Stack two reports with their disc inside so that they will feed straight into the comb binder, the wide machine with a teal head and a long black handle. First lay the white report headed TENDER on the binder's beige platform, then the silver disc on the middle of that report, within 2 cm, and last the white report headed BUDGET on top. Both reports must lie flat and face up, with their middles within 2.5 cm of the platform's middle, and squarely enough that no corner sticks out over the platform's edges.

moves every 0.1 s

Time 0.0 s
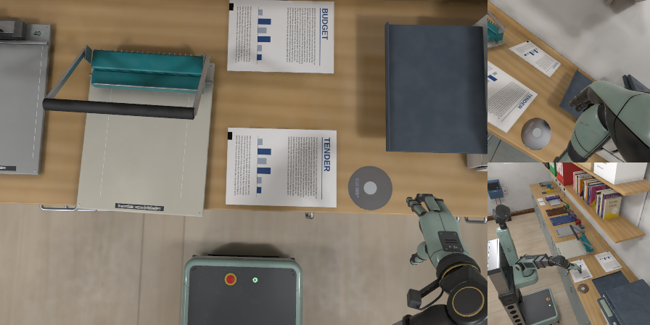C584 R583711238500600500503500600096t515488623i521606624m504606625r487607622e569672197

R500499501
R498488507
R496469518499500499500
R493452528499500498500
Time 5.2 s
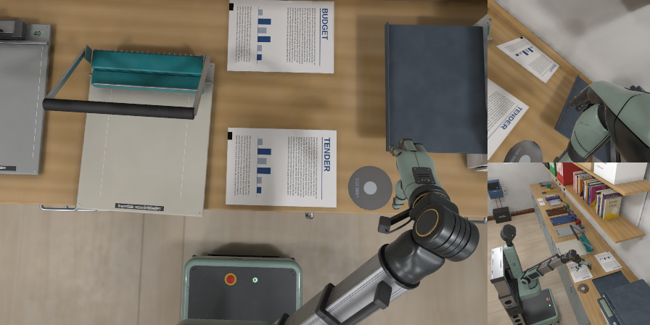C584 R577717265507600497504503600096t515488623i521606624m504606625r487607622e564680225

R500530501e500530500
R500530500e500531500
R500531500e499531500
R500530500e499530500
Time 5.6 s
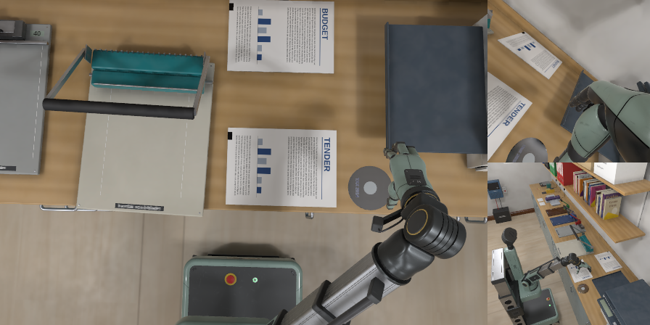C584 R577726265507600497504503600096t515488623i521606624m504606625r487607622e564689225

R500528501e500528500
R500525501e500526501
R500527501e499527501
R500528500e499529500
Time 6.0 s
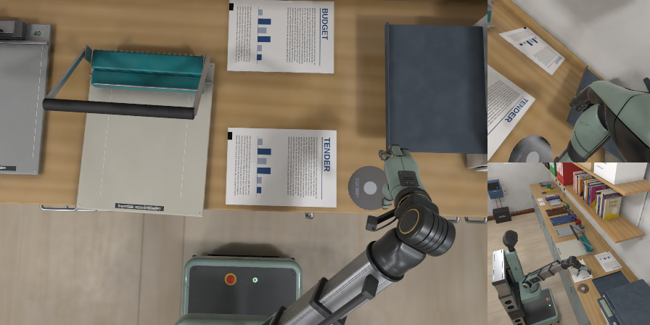C584 R577734265507600497504503600096t515488623i521606624m504606625r487607622e564698225

R500530500e499530500
R500529500e499530500
R500529501e500529500
R500528501e500529501
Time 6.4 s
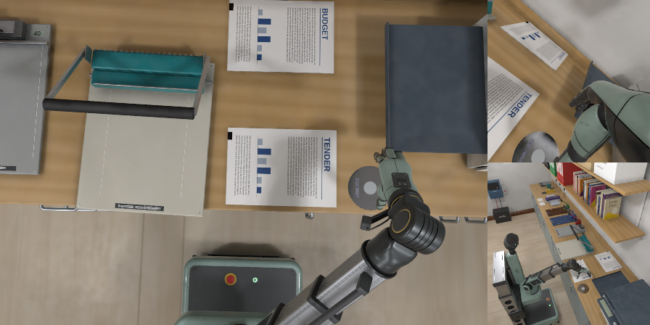C584 R577743265507600497504503600096t515488623i521606624m504606625r487607622e564707225

R500529501e500529500
R499529501e500530500
R499530500e500531500
R500529500e499529500
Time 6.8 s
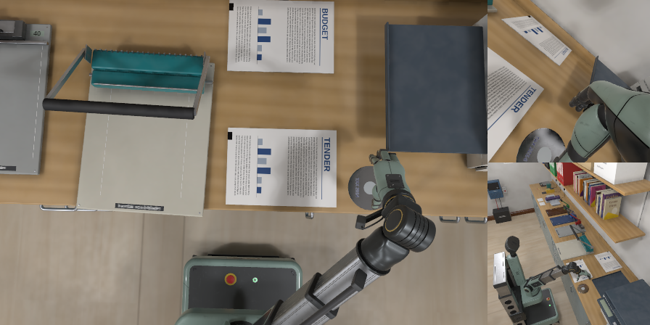C584 R577753265507600497504503600096t515488623i521606624m504606625r487607622e564716225

R500526500e499527501
R500522501e500523501
R500518501e500519501
R500513501e500514501
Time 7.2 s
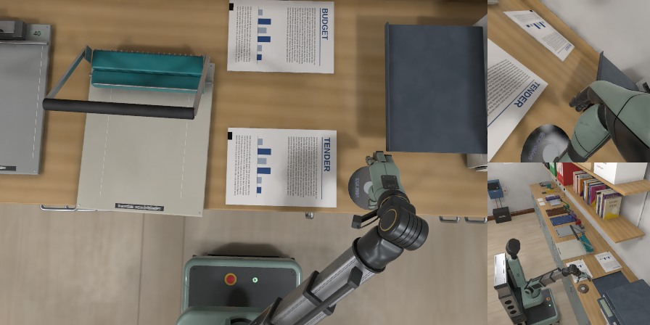C584 R577759265507600497504503600096t515488623i521606624m504606625r487607622e564724225

R500509500
hold
hold
hold
hold
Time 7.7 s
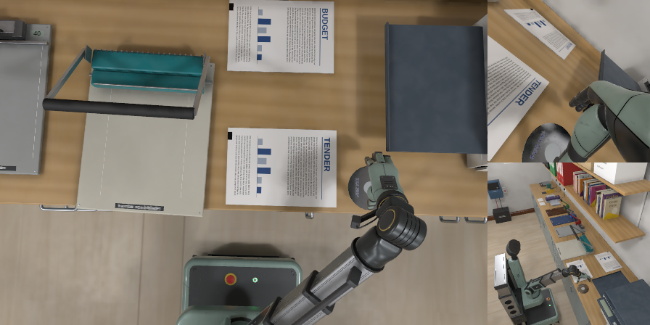C584 R577761265507600497504503600096t515488623i521606624m504606625r487607622e564726225

hold
R500502501
R500508501e499508500
R500517501e499517501
R500526500e500526500
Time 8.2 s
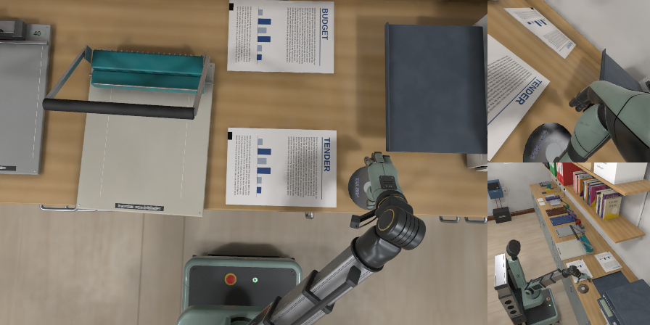C584 R577763265507600497504503600096t515488623i521606624m504606625r487607622e564728225

R500529500e499529500
R500527500e500528500
R500520501e500521501
hold
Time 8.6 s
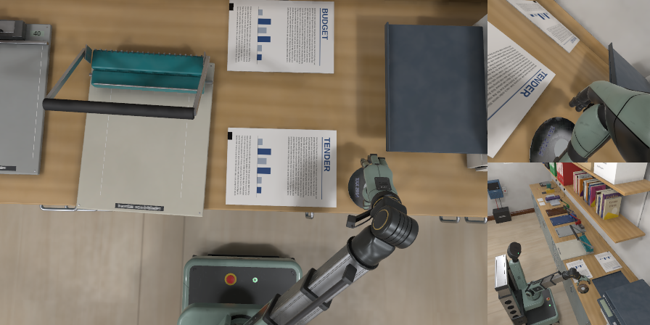C584 R577772265507600497504503600096t515488623i521606624m504606625r487607622e564736225

hold
hold
hold
hold
R500502500
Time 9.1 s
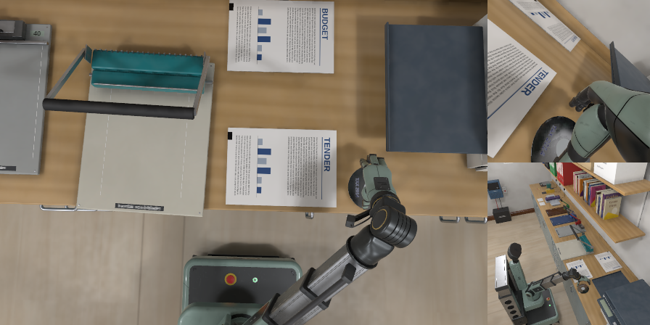C584 R577773265507600497504503600096t515488623i521606624m504606625r487607622e564737225

R500504500
R500506500
R500507500
R500508501
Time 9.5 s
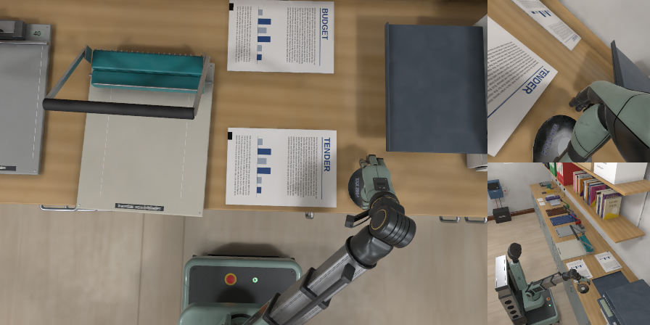C584 R577774265507600497504503600096t515488623i521606624m504606625r487607622e564739225

R500508501
R500508501
R500508501
R500508500
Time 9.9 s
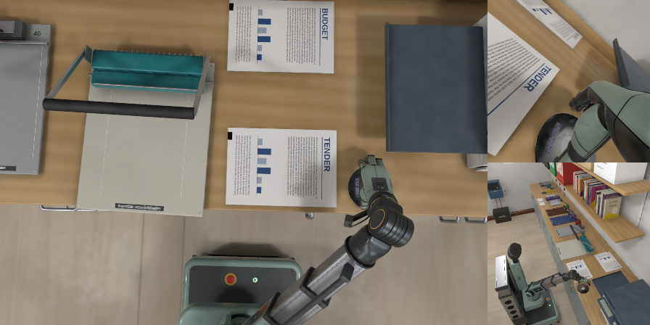C584 R577777265507600497504503600096t515488623i521606624m504606625r487607622e564741225

R500508500
R500508500
R500508501
R500508501
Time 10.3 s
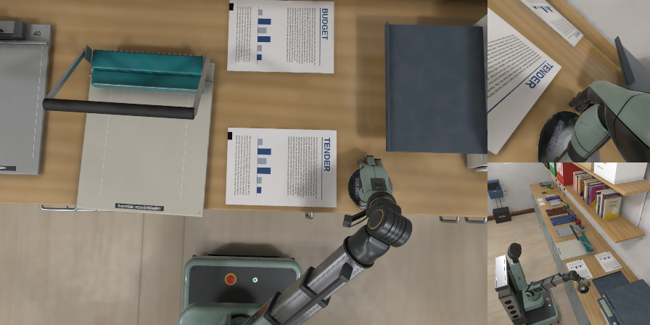C584 R577779265507600497504503600096t515488623i521606624m504606625r487607622e564743225

R500500500
R500499500
hold
hold
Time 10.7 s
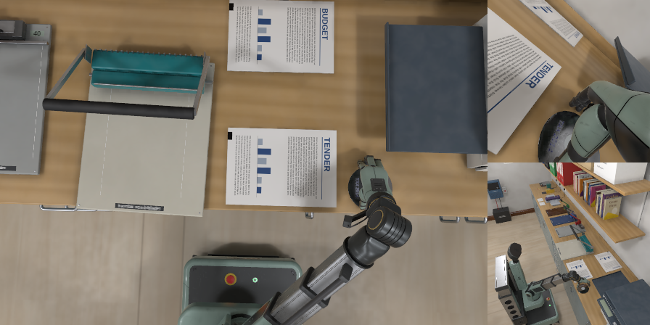C584 R577779265507600497504503600096t515488623i521606624m504607625r487607622e564744224

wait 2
R500500500
R502500495499502500500
R505501489499503500500
R507501481499503500500
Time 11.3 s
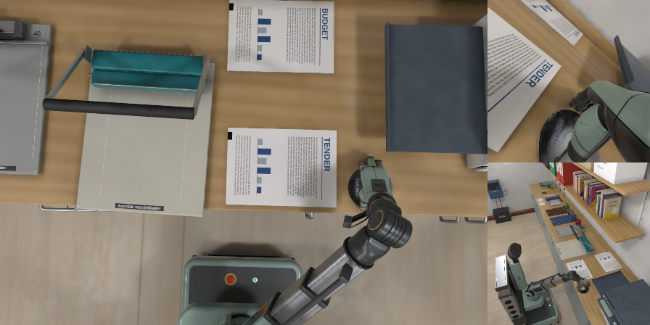C584 R578779264507600496506503600096t515488623i521606624m504607625r487607622e564743224

R507501476
R508500473
R507500472m500497501
R506500477
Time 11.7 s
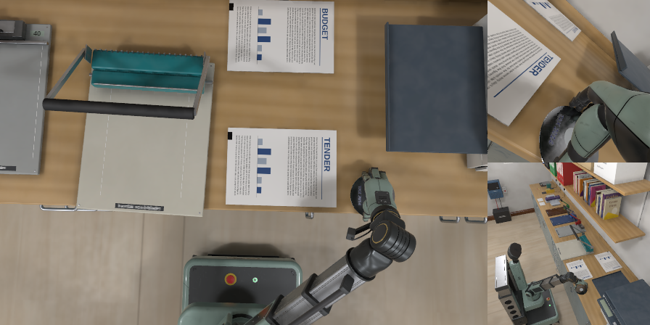C584 R580779256507600496507503600096t515488623i521606624m504608625r487607622e565744217

R505498482
R503486491
R502474497
R501473500
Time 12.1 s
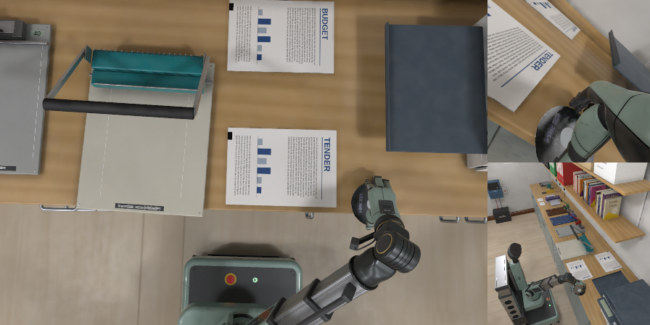C584 R581776252507600496507503600096t515488623i521606624m504605626r487607622e566741213

R500482501m500501500
hold
hold
hold
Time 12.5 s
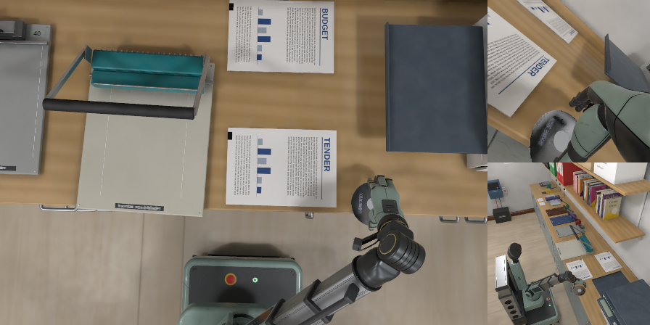C584 R581772252507600496507504600096t515488623i521606624m504606626r487607622e567737214

hold
R483499514499501500500t500501500i500498500m500498499r500498500
R466498527t500505501i500495501m500495499r500495500
R451498538498501501500t500508501i500492501m500492500r500492500
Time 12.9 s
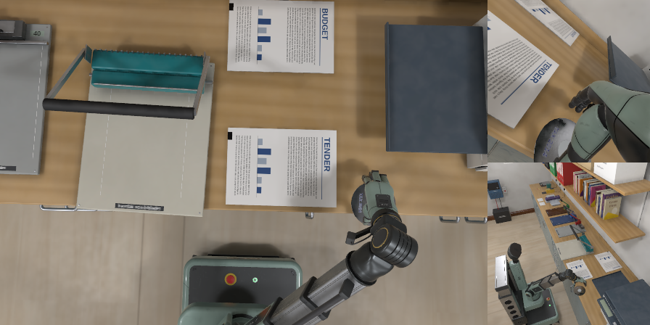C584 R576771256506600495508505600096t515491624i521602625m504603625r488603622e563737217

R446497542t500510501i500491501m500490500r500490500
R444497543498500501500t500510500i500490500m500489500r500489500
R443497543498500501500t500511500i500490500m500489500r500489500
R443497544t500511500i500489500m500489500r500489500
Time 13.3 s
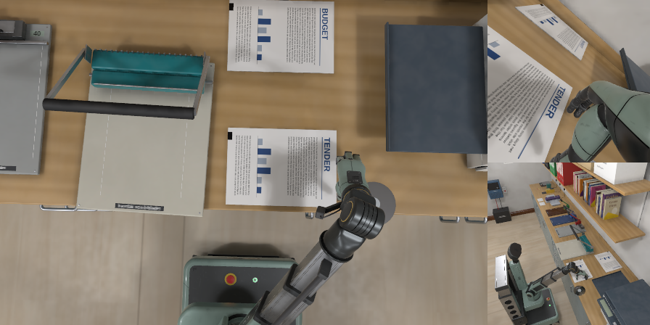C584 R559771270506600492508507599070t515504624i521589625m504589625r488589622e550735229

R443497544499500501500t500511500i500489500m500489500r500489500
R443497544499501501500t500511500i500489500m500489500r500489500
R443498543498501501500t500511500i500489500m500489500r500489500
R443498544t500503500i500498500m500499500r500495500
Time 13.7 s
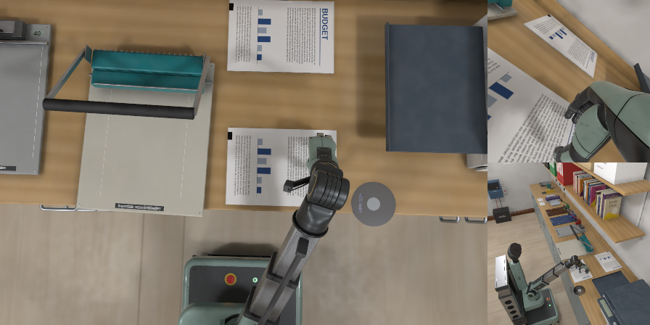C584 R541770283505599490509509599043t515517624i521575626m504576625r488576622e535734242

R443498544498500501500t501514498i500492499m500497499r500495500
R443497544t500499500i500498500m500498500r500498500
R445498542499500501500t500501500i500497500m500495500
R454507536499501501500t500504500i500497500m500499500
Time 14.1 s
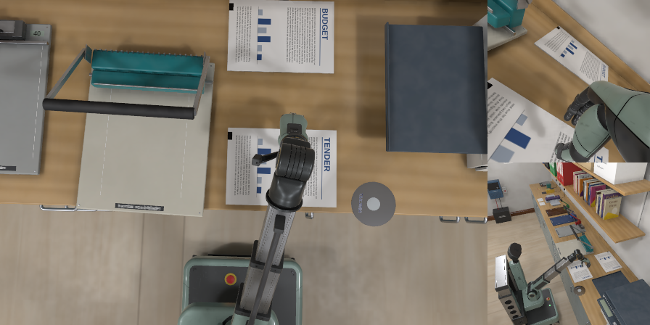C584 R524769297504599488509511599038t515520624i521572625m504573625r488573622e521732255

R464516527t501518496i500490498m500497499
R478517517499500501500t500499500i500499500m499500500
Rt499495501i500504501m500499501
Rt499490502i500506501
